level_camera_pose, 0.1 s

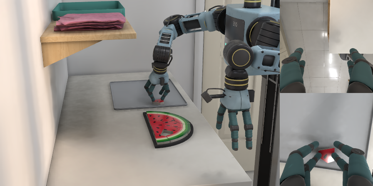R 65 563 1643, -9 94 32, 96 0 28, 35, tips 19 -26 131, 19 26 131, -19 22 135, -19 -21 135. L 244 440 945, 0 100 0, -12 0 99, 112, tips 19 66 131, 19 -66 131, -19 -66 131, -19 66 131. Base. Camera 602, -1 32 95, 100 2 0
R516641661491594532596500528035t500500500i500500500m500500500r500500500 L561610486500600500488500599112t500500500i500500500m500500500r500500500 B500500500

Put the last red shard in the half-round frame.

Rm500486497r500514497
